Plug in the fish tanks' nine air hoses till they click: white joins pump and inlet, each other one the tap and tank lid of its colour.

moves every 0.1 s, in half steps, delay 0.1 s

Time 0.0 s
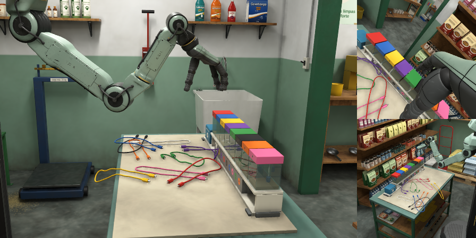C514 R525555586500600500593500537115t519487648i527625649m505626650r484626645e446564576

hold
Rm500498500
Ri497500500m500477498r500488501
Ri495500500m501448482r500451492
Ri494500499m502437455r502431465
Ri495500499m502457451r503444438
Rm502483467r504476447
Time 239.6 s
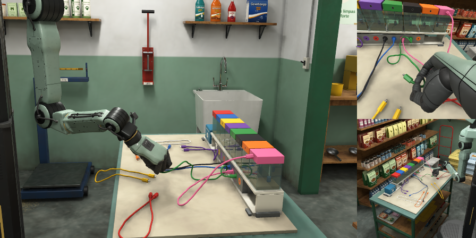C514 R485630565506589545592512463000t524548628i525565631m508554576r487552567e376586590

R587458539493532515500t504526482i506474480
R586458540491538511500
R587456542489544504500t504526482
R589456543487548500500
R589456543487550494500
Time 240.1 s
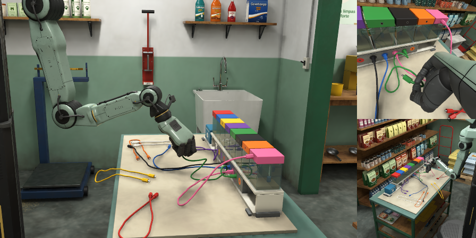C514 R510618576510593534572517432000t524548628i525565631m508554576r487552567e395584586

R586456543486550486500i507473479
R585456545483550479500
R579458543485544478500
R570462538486534479500
R554476525491520485500
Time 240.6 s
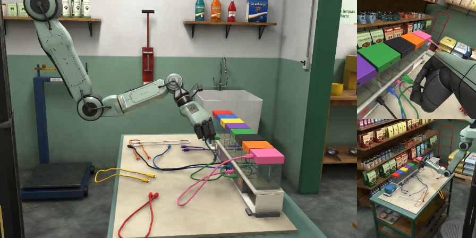C514 R534606587535593511536498407000t524548628i525565632m508554576r487552567e415578594

R535492510
R517498501500500497500t503526483i506474480
Rt502522486i505477483m500500498r500501499
R498500499t502519489i505480487m500501497r499501498
Rt501515492i503484490
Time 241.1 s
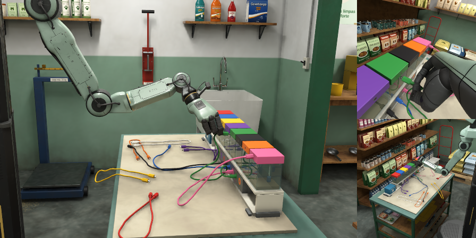C514 R542604589540591507530493405000t524548628i525565632m508554575r486552567e423574598

Rt501513493i503485491m500500499
Ri503485490m500499501r500500501
Rm500499502
hold
Rt500515491i502484489
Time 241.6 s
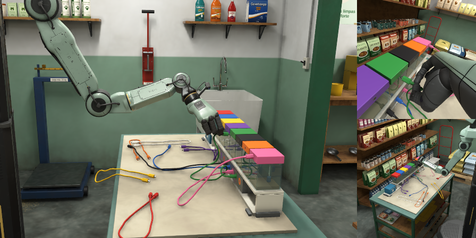C514 R541604589540591507531493405000t524548629i526565632m508554575r486552566e422575598

Rt500514492
Ri502485490
hold
R501500496501506496500
R500502487503514487500
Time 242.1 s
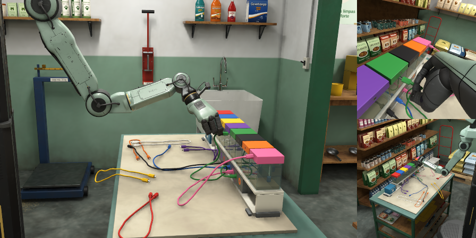C514 R542604589541591507530493405000t523548629i525566632m508554575r486552567e422575598

R498502486503514487500
hold
R501498498500502497500
hold
hold
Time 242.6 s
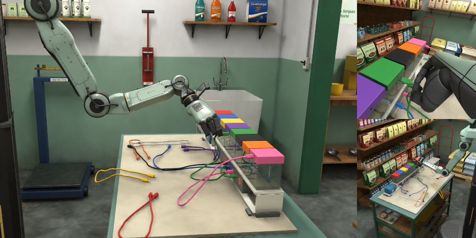C514 R542604587548588504522493403000t523548629i525566632m508554575r486552567e421575598

hold
R504500501
R512498502
R514498501
R513500500
Rr500499501
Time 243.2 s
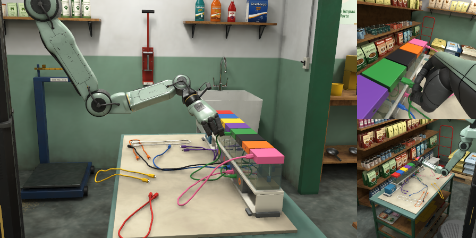C514 R544604587548588504522493403000t523548629i525566632m508554575r486552567e423574598

Rt501516491i504482488m500500501
R504500501t502519488i505480485
Rt502522486i505477483
R507500503t503525483i506474480
R532496511t504527481i507472478
R554494515
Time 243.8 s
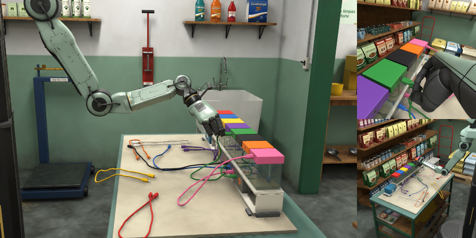C514 R544604587548588504522493403000t523548628i525565632m508554576r486552567e423574598

hold
R519504505
R500508503
R496506502t503525483i506474480
R503502502t503523486i506476483
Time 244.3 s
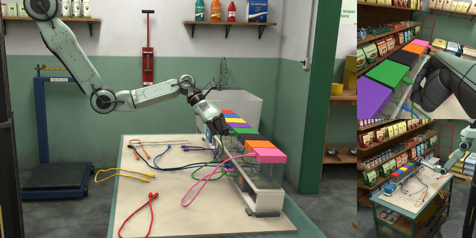C514 R548603588548588504522493403000t523548628i525565632m508554576r486552567e427572599

Rm500500501r500500501
R513498503t503523485i506476482
Rt503524484i506475481
hold
R507500503t502517490i504482487m500500502r501499503
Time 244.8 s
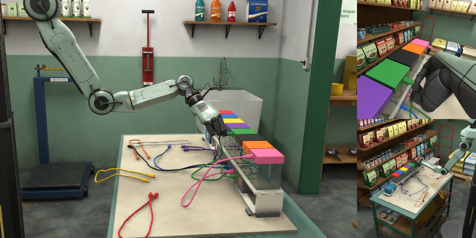C514 R546604588548588504522493403000t523548628i525565632m508554577r486552568e426573599

R502500501t500503497i501496495m500497506r501499506
R502500501t499492500i500507498m500498510r500499506
R502500501t499491501i499508499m500500505r500499507
R497496500t499490502i499508500m500500503r500499505
R490492500t499496501i499503500m500500503r500499504
